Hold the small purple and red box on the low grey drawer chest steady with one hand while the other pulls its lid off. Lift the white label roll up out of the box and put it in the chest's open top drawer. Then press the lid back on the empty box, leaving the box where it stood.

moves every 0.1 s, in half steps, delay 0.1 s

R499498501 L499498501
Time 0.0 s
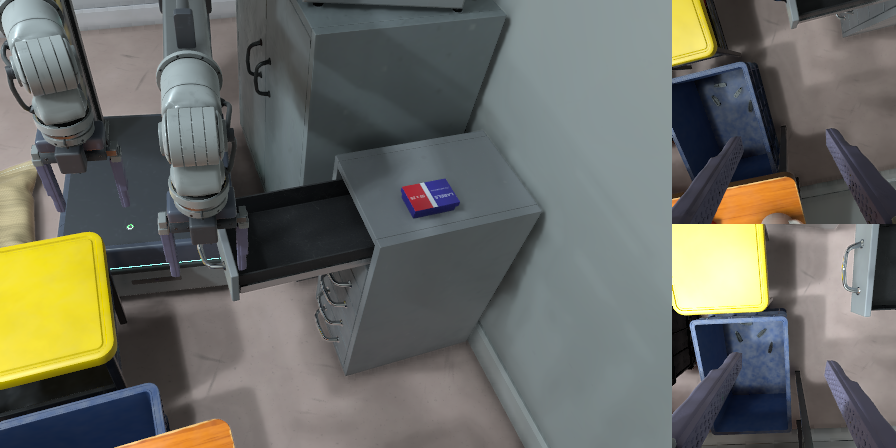C551 R422672390500600500598500519080e410609413 L468672364500600500598500519080e463609389

L506498508501504499500
L518498519501508496500
L534496531502512491500
L543496539505516488500
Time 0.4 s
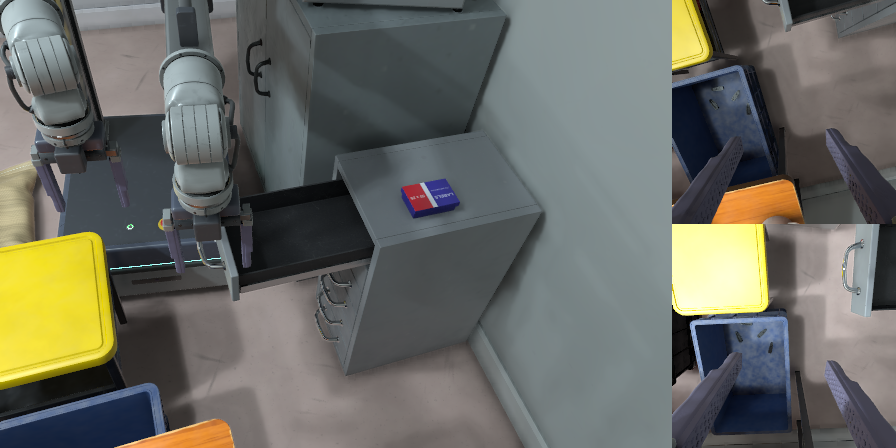C551 R421672390500600500598500519080e410609413 L470672366502600501599498515080e464609390

R503498503 L552496547506522487500
R507498504501502499500 L560494553506524484500
R517498508501508496500 L569492564509526481500
R528498511503512494500 L573490568512528481500
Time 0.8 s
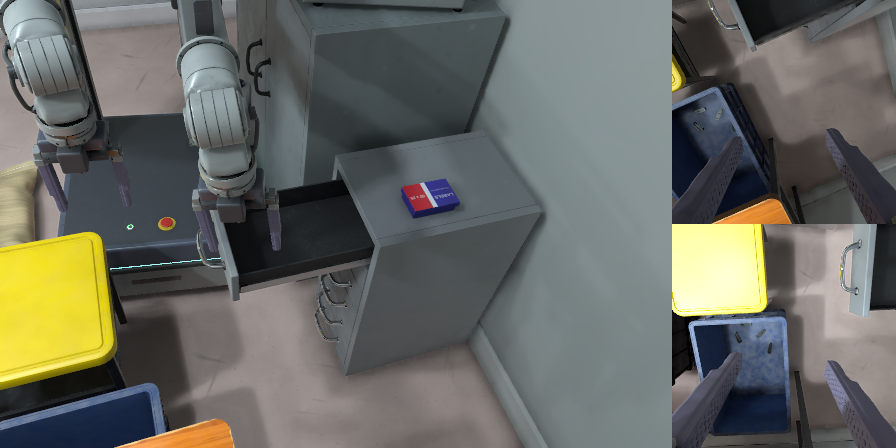C551 R423672391501600501598499518080e410609413 L481671376512599504599488500080e467609397

R538498515504516493500 L581488572514532481500
R546496517506518490500 L582486573514532481500
R555496520506520487500 L581484575514532481500
R561494522506522487500 L581482575517530481500
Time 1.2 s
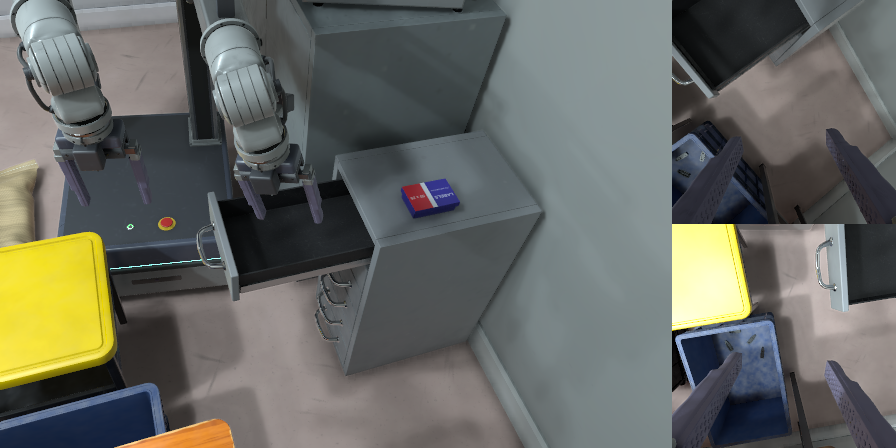C551 R431672394507600504600493506080e414609413 L497669391526596509594476477080e473609407

R565494523509524487500 L581480572519530482500
R569492524512526487500 L584478575520530480500
R574492526512528487500 L582476573522530482500
R575490527512530487500 L582474573522530482500
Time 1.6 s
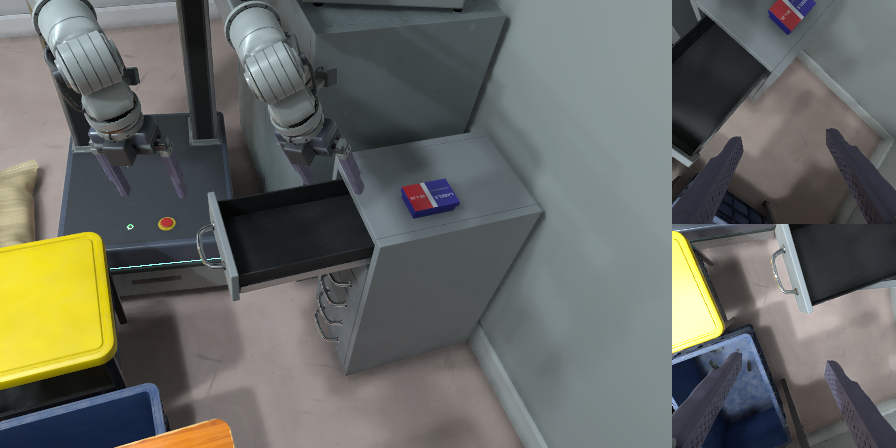C551 R445671398517598508598484488080e420609415 L514666405541590514583470454080e479609419

R581488529513530485500 L581472572523528483500
R582486531516530485500 L581470575523528483500
R585484531519530485500 L579468573525528484500
R588482530520532483500 L578468572525526484500
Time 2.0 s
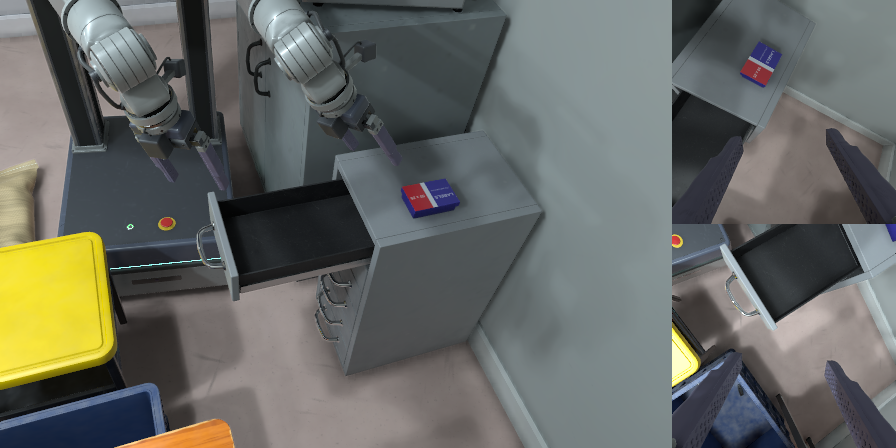C551 R461669404528595513591478466080e428609416 L531661420554582518568470434080e486609430

R588480530522532485500 L578466569525524484500
R587478532520530486500 L575466567525522484500
R588476530522530487500 L569466564526522486500
R590474532523530486500 L566466561525520487500
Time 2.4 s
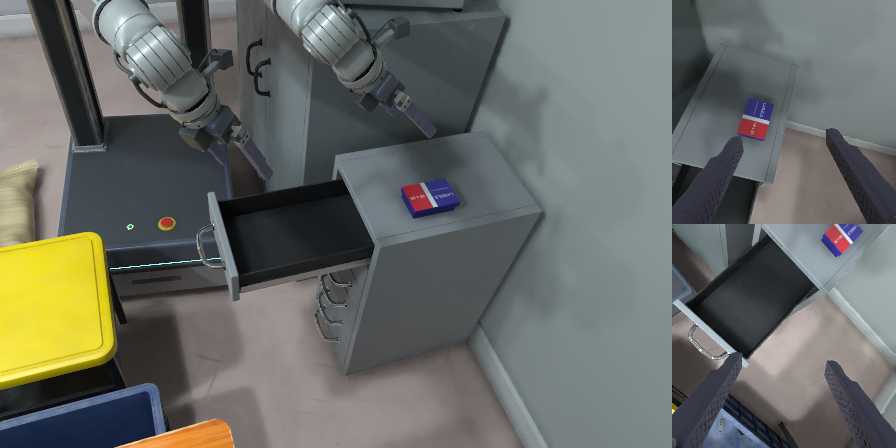C551 R479665410541589519579476444080e437609418 L547655434565573522553477418080e493609441

R590472532525530487500 L564466560525518487500
R587472532525528487500 L561466555523516489500
R587470532526528489500 L558468552523516489500
R585468531526528489500 L552470549522514490500
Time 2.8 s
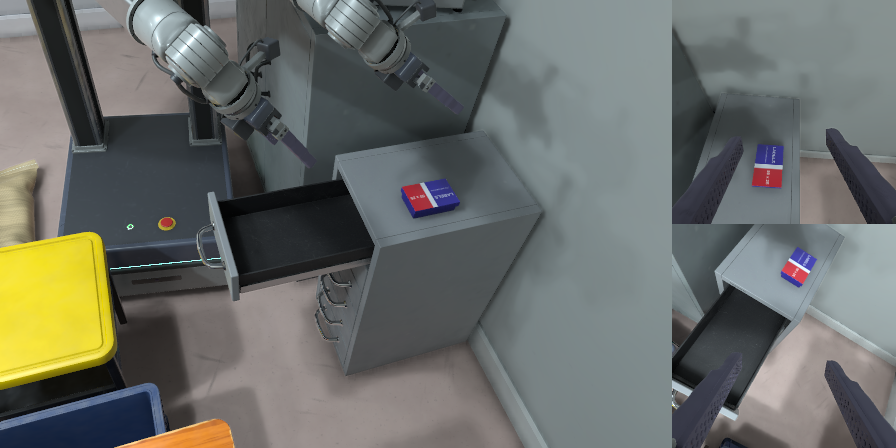C551 R498660416552582524564482425080e447609420 L560649446573563525541488409080e499609450

R584468529528526490500 L545472543518510492500
R580468528528524490500 L536476535515508492500
R569472524524520492500 L526482525511506494500
R561472522521518492500 L515486516508504497500
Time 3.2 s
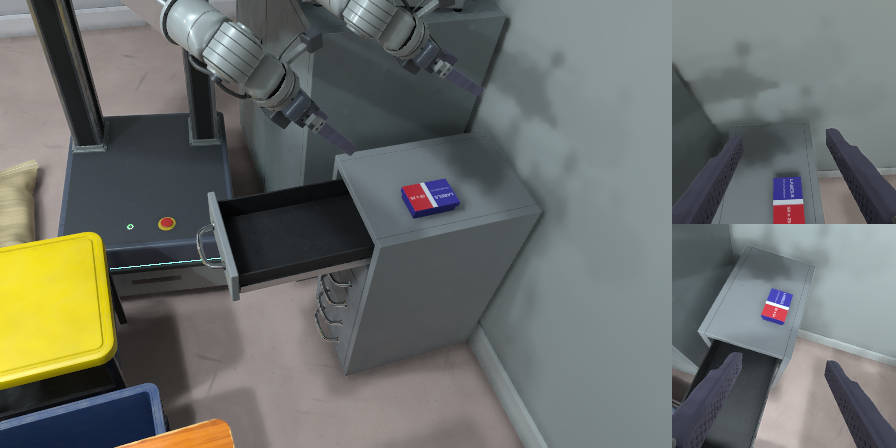C551 R514655422562573529548494412080e457609422 L569645454578556527534498406080e504609456

R552476520519514493500 L508490509504502498500
R540480515515512495500
R530484511511508497500
R519486509508506497500
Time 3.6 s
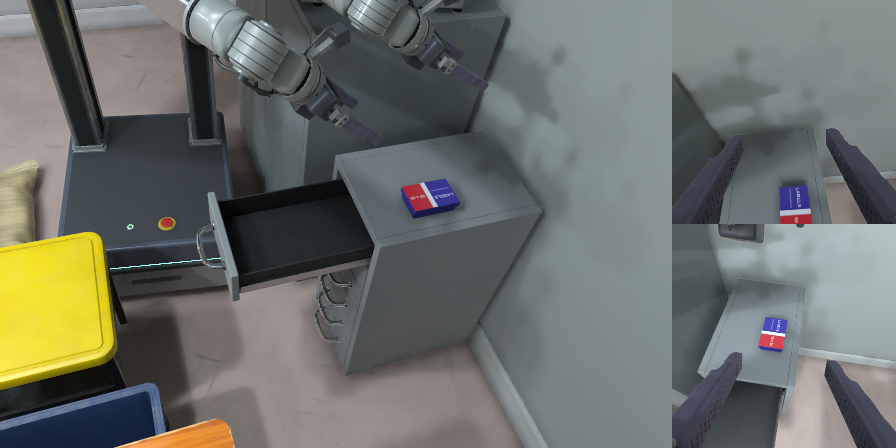C551 R525651426568567531539503408080e463609423 L571643456579555527532500405080e505609458

R510492504
hold
hold
R497496500
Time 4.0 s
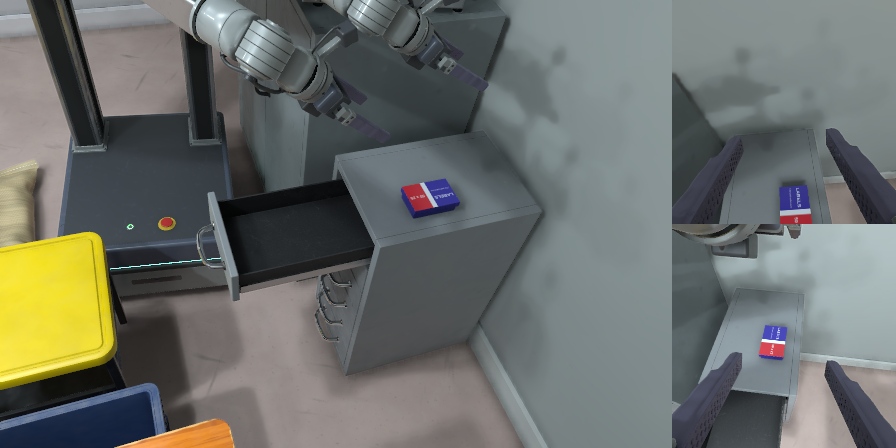C551 R527650427569565532538505407080e465609424 L571643456579555527532500405080e505609458

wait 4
R494496500
hold
hold
R499496501500500500500
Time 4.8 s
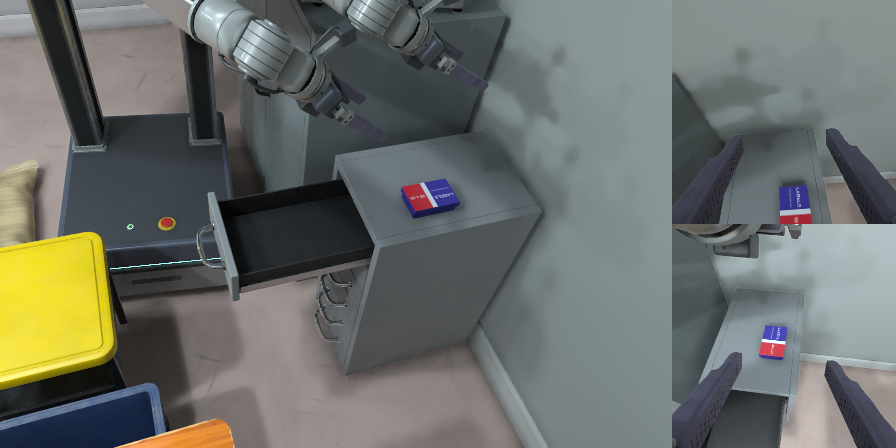C551 R527650427569565532538505407080e465609424 L571643456579555527532500405080e505609458

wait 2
R499502499 L497502500
R499510499e501512499 L497510500e500512500
R497520500e500522500 L497518500e500522500
R497528500e500532500 L499528501e500532500
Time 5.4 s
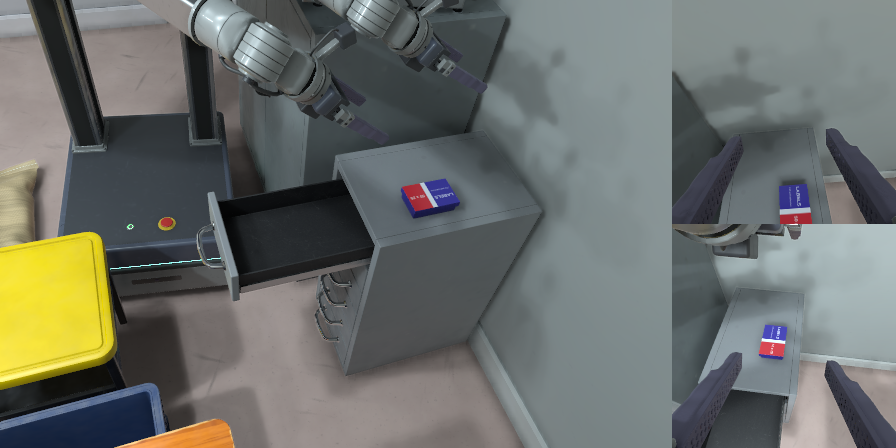C551 R527651427569565532538505407080e465610424 L571645455579555527532500405080e505610458

R497536500e500540500 L497536500e500540500
R499544501e503544500 L499544499e501544501
R499552501e504548501 L499550499e501548501
R499558501e506548503 L499558501e504548501
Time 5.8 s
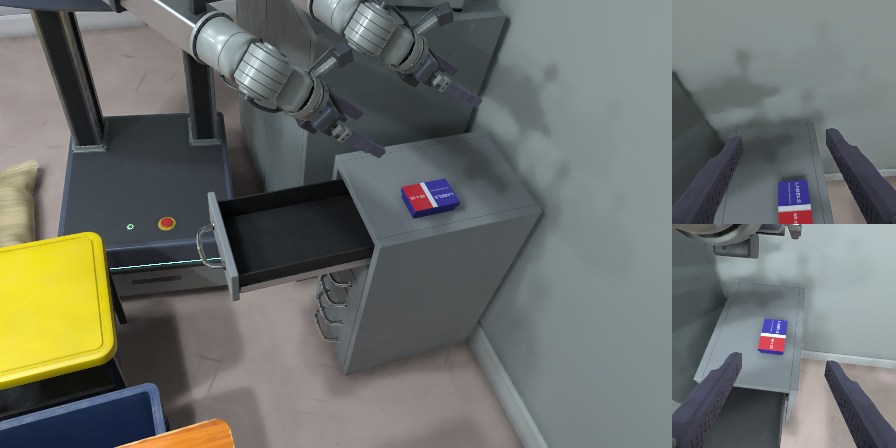C551 R527660427569565532538505407080e465617424 L571653455579555527532500405080e505617458

R499556499e504548501 L499556501e503548503
R499554499e503546500 L497552500e501546501
R497550500e500548500 L497550500e500548500
R497550500e500548500 L497548500e499548501
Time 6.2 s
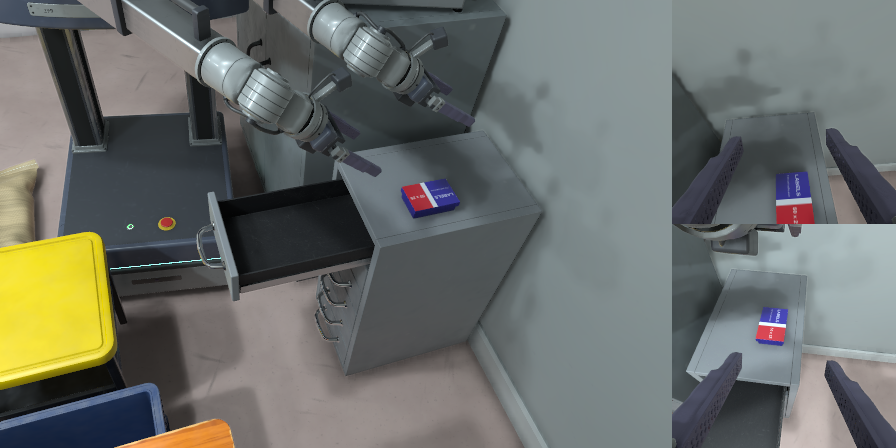C551 R527670427568567531537505407080e466627424 L571664455578556527532500405080e506627458

R497552500e500546500 L499550501e501546501
R499552499e503548500 L499552499e500548500
R499552501e501546501 L499550499e500546500
R499550501e501546501 L497550500e500546500
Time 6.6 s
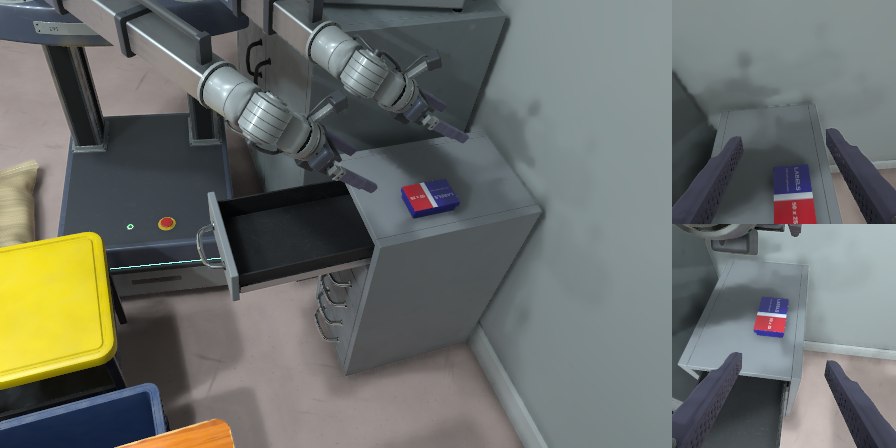C551 R527680427568567531537505407080e466637424 L571674455578556527532500405080e506637458

R497552500e500548500 L499550501e500548503
R499548499e499546499 L499548501e499546501
R497550500e499548499 L497548500e500548500
R497550500e500548500 L497548500e499548501
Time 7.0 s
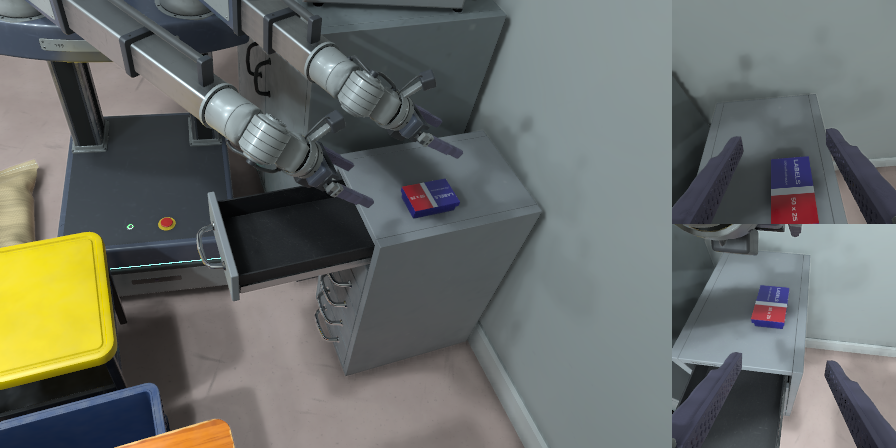C551 R527690427568566531538505407080e466647424 L571684456578556527532500405080e506647458

R497552500e501548501 L497552500e501548501
R500552500e503548500 L500552500e501548501
R500550500e503548500 L500550500e500548500
R499552501e501548501 L497550500e500548500
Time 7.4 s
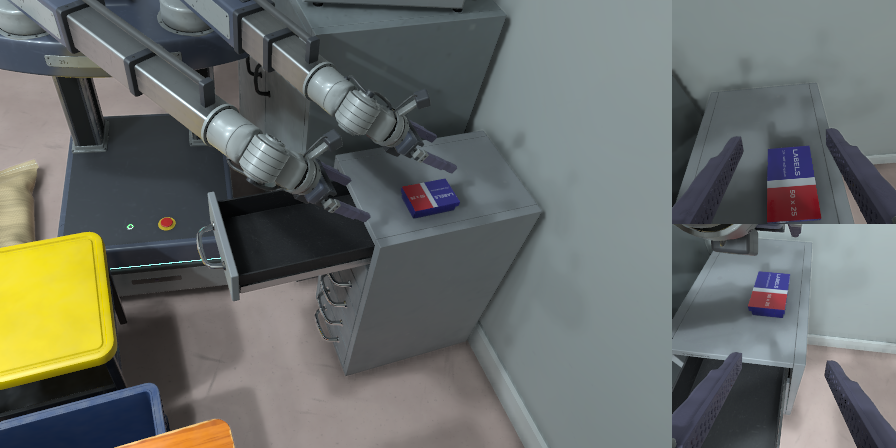C551 R527700427568566531537505407080e466657424 L571694455578556527532500405080e506657458

R497552500e500548500 L497550500e499548501
R497552500e500548500 L497550500e499548501
R499550499e500546500 L500550500e501546501
R499550501e500548500 L499550501e500548500
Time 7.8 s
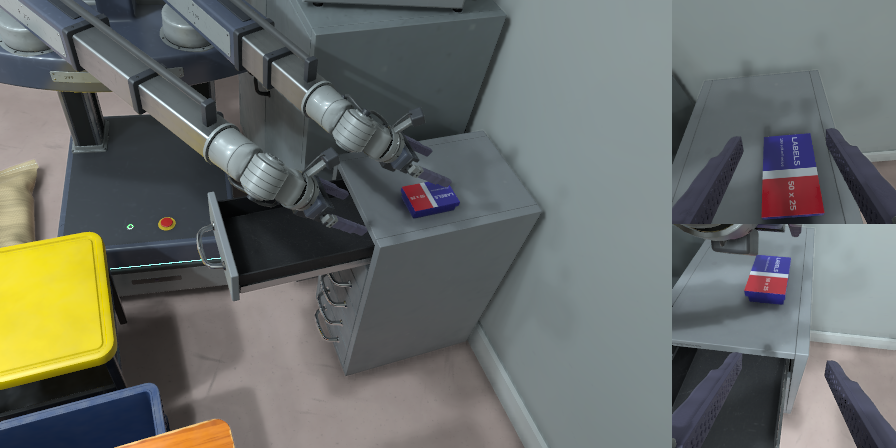C551 R527710427568566531537505407080e466667424 L571704455578556527532500405080e505667458

R499550501e500548500 L499548501e500548500
R499548501e500548500 L497546500e499548501
R499542499e499546499 L499542499e497546500
R499536499e496544496 L499536499e496544499
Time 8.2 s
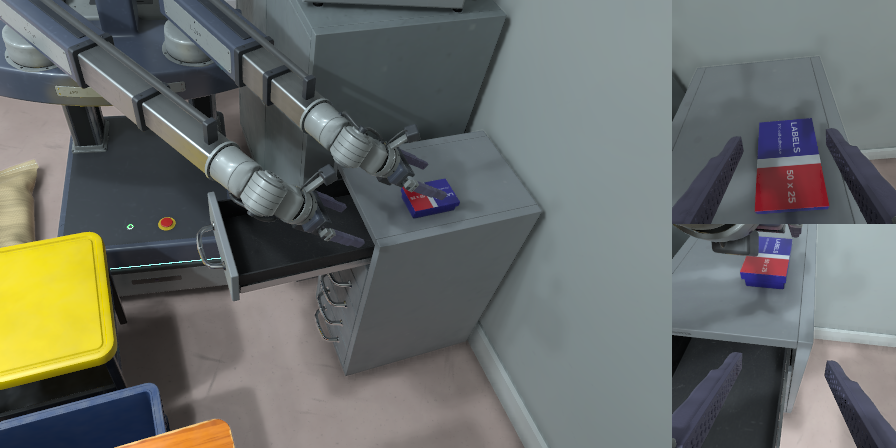C551 R527720427568566532538505407080e465677424 L570714456579556527532500405080e505677458

R499526499e497532497 L499526501e497532500
R499514501e500520500 L499514501e499520501
R499504501e500508500 Le499508501
Re500502500
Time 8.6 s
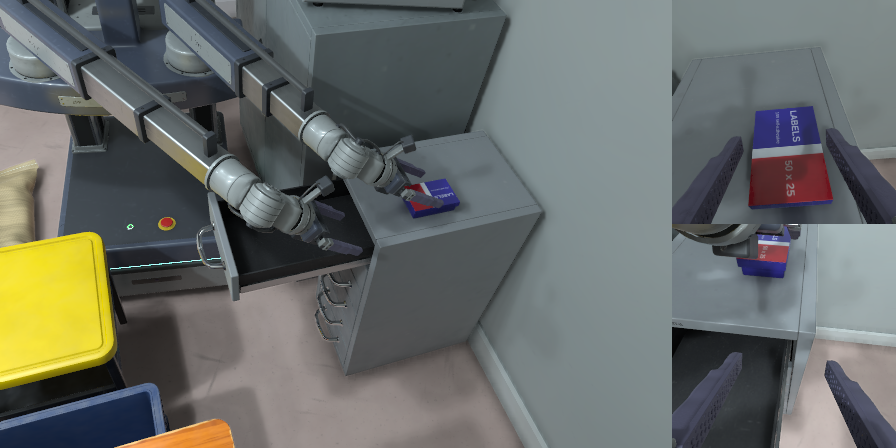C551 R527725427569565532538505407080e465684424 L571719456579555527532500405080e505684458

hold
hold
L501504501499500501500
L506510503497500506500
L513516504498500509500
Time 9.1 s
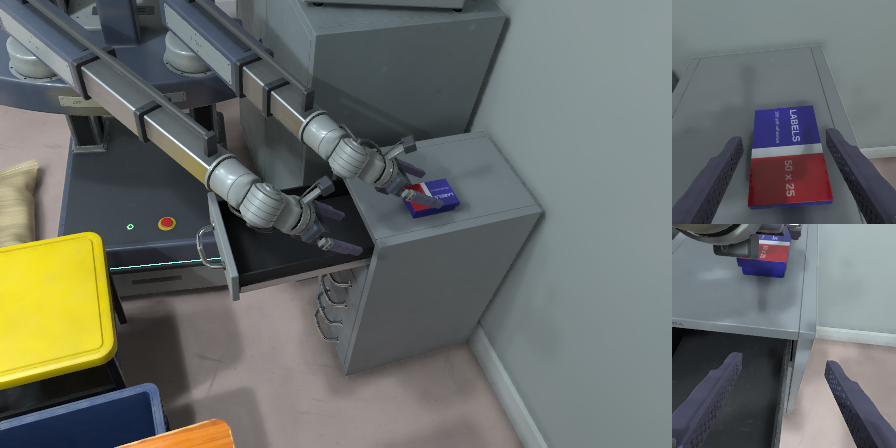C551 R527725427569565532538505407080e465684424 L571720456578556527532500405080e505684458

L516518503496500510500
L519522506495500512500
L519522506496500513500
L517522505496500513500
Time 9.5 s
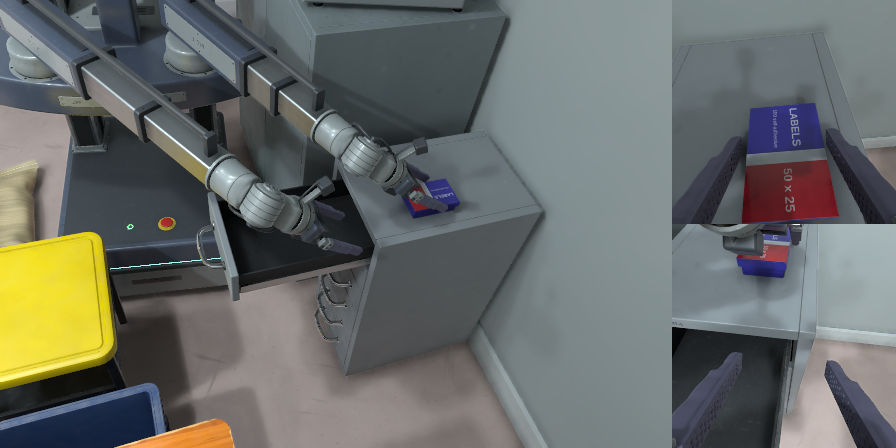C551 R527725427569565532538505407080e465684424 L575724457574563525532500405080e511684459

L514518505495500512500
L512514505496500507500
L507508504497502506500
hold
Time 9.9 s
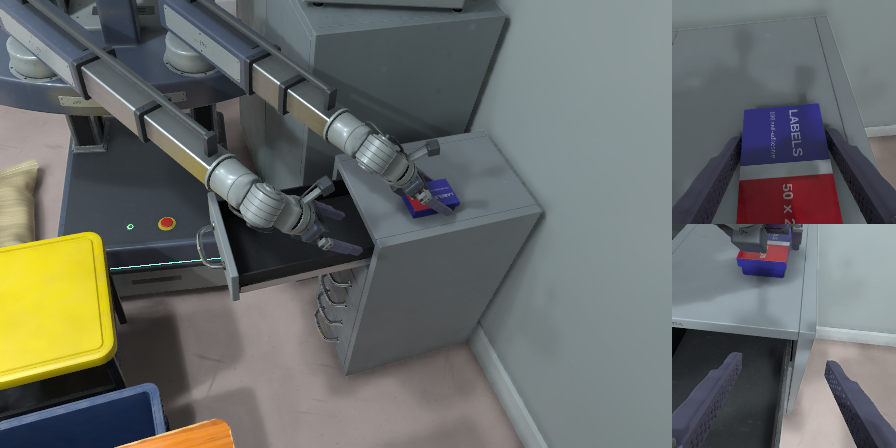C551 R527725427569565532538505407080e465684424 L578728458569569523532500405080e517684461

L499500501500500500500
L499498499
L499498499500500500495
hold
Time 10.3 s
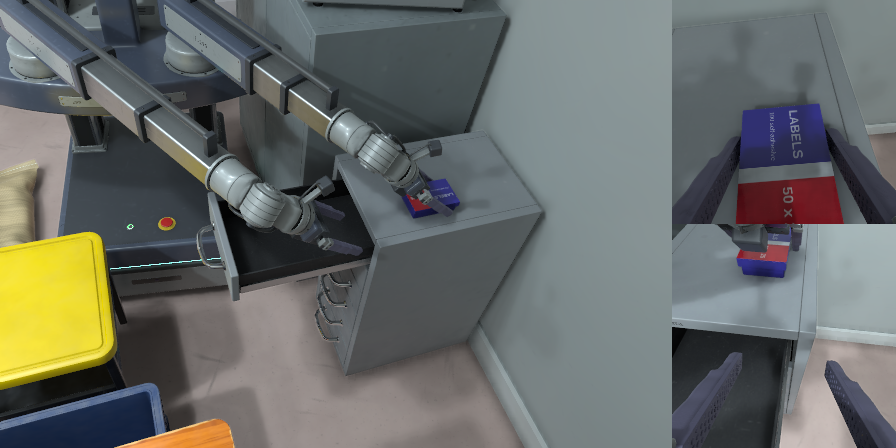C551 R527725427569565532538505407080e465684424 L578728458568570523532500405080e518684461

L499496501501500499495
hold
L497498500500500500495
hold
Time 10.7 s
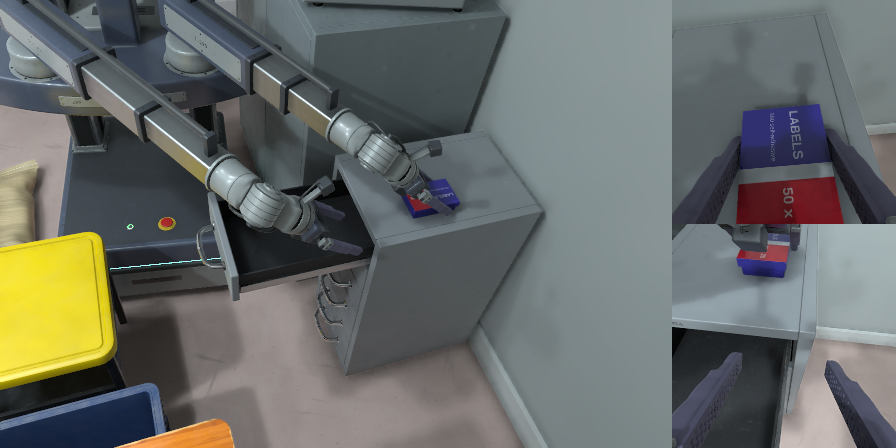C551 R527725427569565532538505407080e465684424 L578728458568569523532500405072e518684461

L499498499500500500495
hold
L500498500499500499495
L499498501
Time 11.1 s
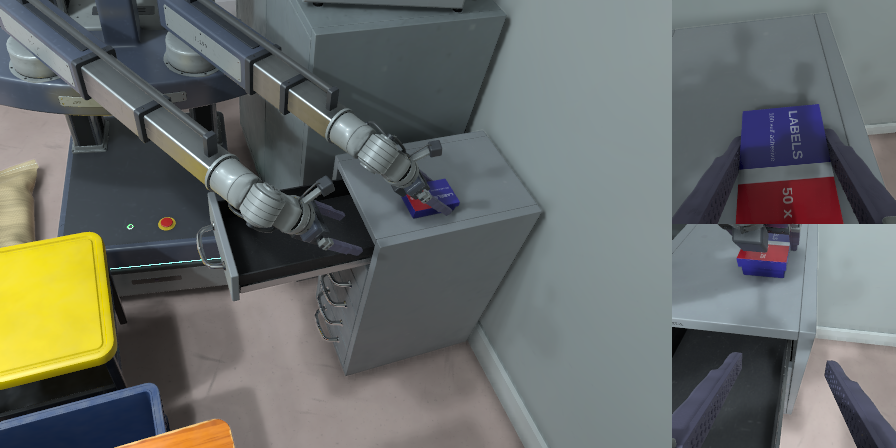C551 R527725427569565532538505407080e465684424 L578728458568569523532500405072e518684461

hold
L499498501500500500504
hold
R499498501500500500468 L497498500
R499500504 L493498496500504500500
R499500507 L487500491500510500500
R499502510497498500500 L476500484500518500500
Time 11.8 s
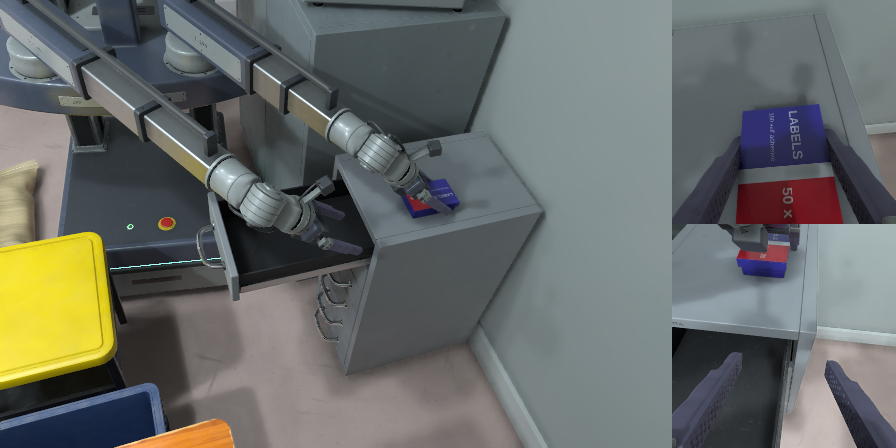C551 R527725427569565532538506407080e465684424 L578728457568569522531500405072e517684461

R499504513496498502500 L469500481499522501500
R502506515 L465500477500526500500
R502504515497498503500 L466500475500528500500
R502506515497498503500 L462500471500530500500
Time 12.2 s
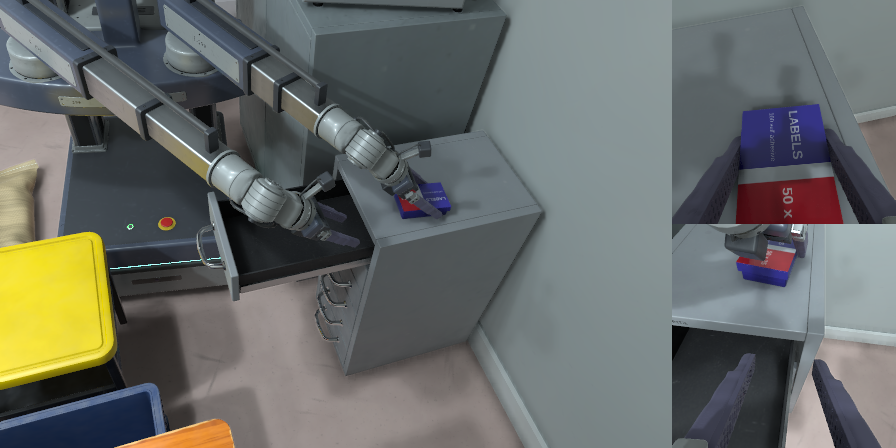C551 R527726430568566531538504408050e466685427 L573728454571569513518500402072e511685464

R501506517495498503500 L457500470499532501500
R502506518495498503500 L454500470499534501500
R502506518 L454500470500534500500
R502506515497498503500 L457500470500532500500
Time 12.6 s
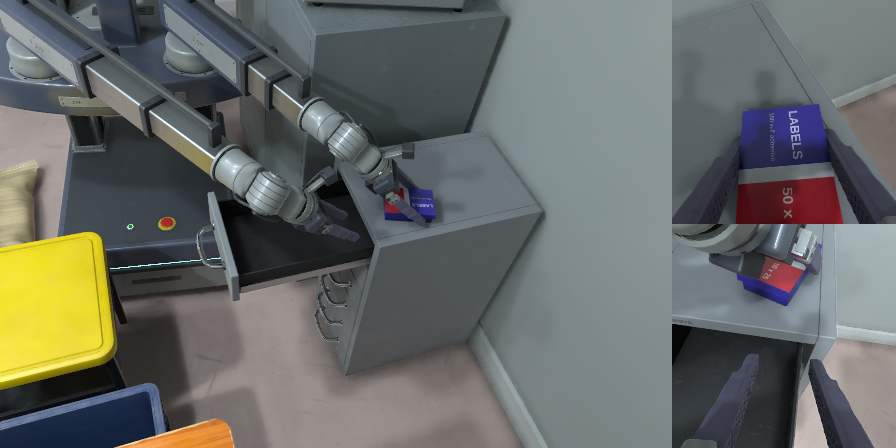C551 R527728433566568530540502408048e467685431 L565728449572569497496500400072e503685469

R502504515497498503500 L459498471500530500500
R501504514497498503500 L463498475500526500500
R501504514496498502500 L465500477499526501500
R501504511 L470498479500522500500
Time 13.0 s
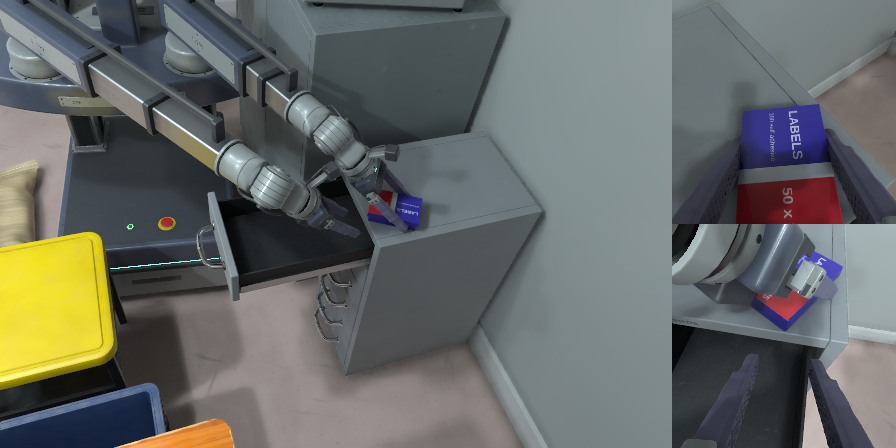C551 R528729436565570530541501409048e468685434 L557728444570569483476500403072e497685473

R502502507499498501500 L478498486500514500500
R500500503 L488498489500508500500
L494498495
hold
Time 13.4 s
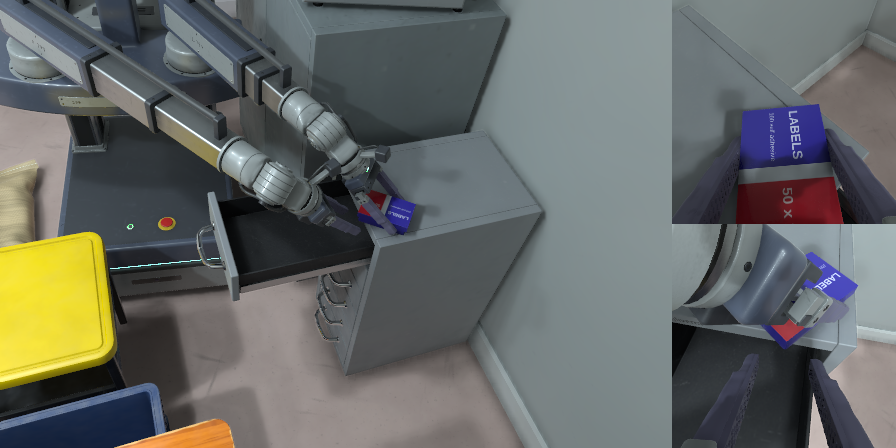C551 R528729438564571529542500409048e468685435 L553728441568569475466500406072e494685475

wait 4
R501500499
hold
hold
hold
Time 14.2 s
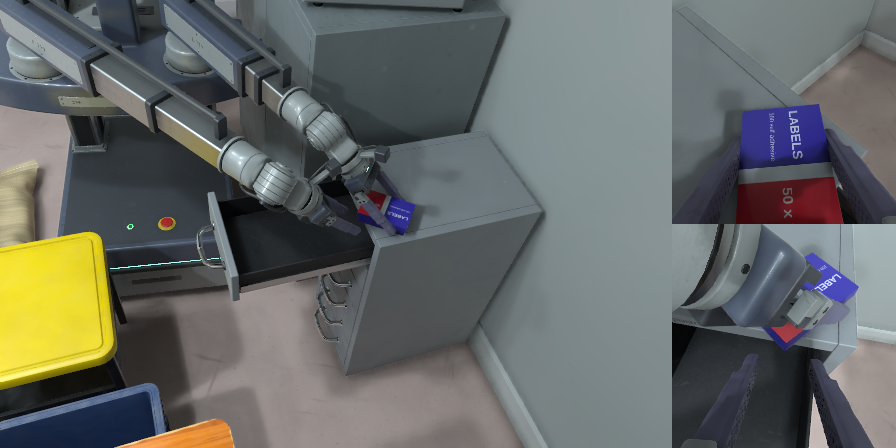C551 R528729438564571529542500409048e469685435 L553728441568569475465500406072e494685475

R506500503499500501500
R514502505
R522502509
R523502510499500501497
R520502510
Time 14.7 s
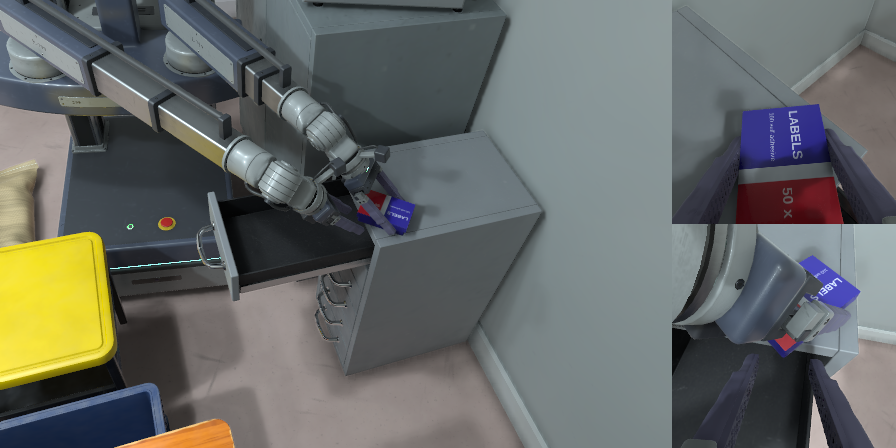C551 R531730439563572529542500409048e471685436 L553728441568569475465500406072e494685475

R513500506
R506500503501500501500
R503500500501500501497
hold
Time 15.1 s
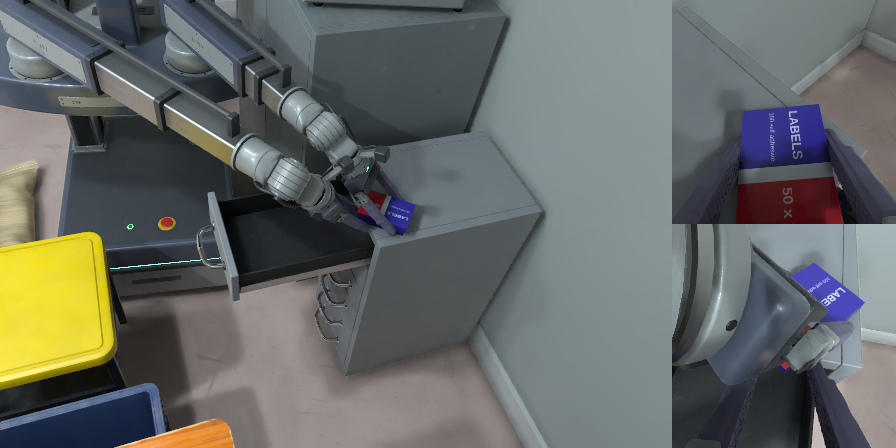C551 R534730441563573529542500409045e474685438 L553728441568569475465500406072e494685475

R500498500500500500497
hold
R500498500500500500497
hold
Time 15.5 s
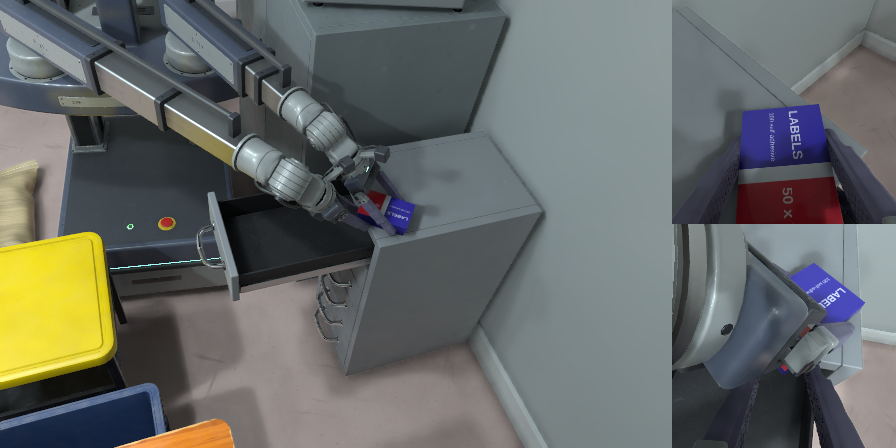C551 R534730441562573529542500409039e475685438 L553728441568569475465500406072e494685475

R499498499500500500497
hold
R500500500500500500497
R500500500
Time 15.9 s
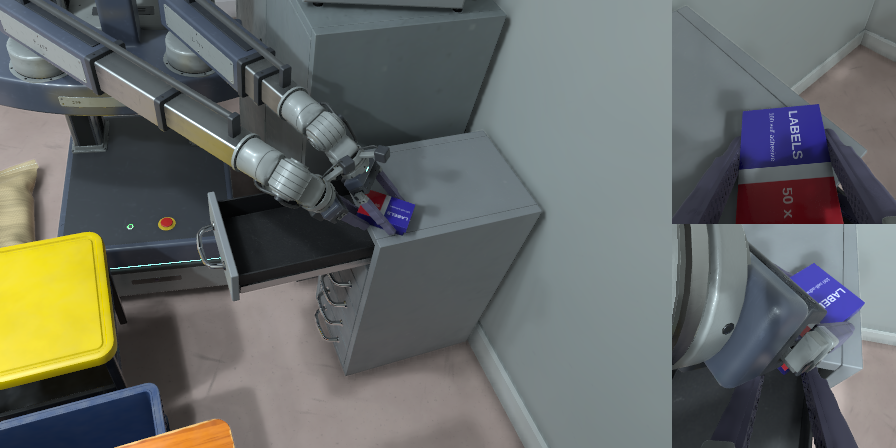C551 R534730441563573529542500409033e474685438 L553728441568569475465500406072e494685475

R500500500500500500497
L499494499499500499500
R503498500500500500497 L499490499498500496500
L499484499497500492500
R503498500500500500497 L499476499495500488500
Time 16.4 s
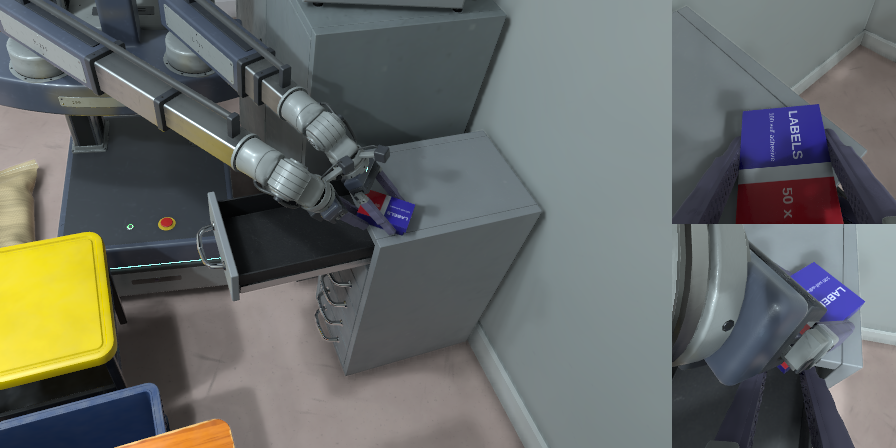C551 R533730441563572529542500409030e474685438 L553728441568569475465500406072e494685475

R500498500499500501497 L496476502494500489500
L496476502490500491500
R500496500500500500497 L496474502483502492500
L499470501476502494500
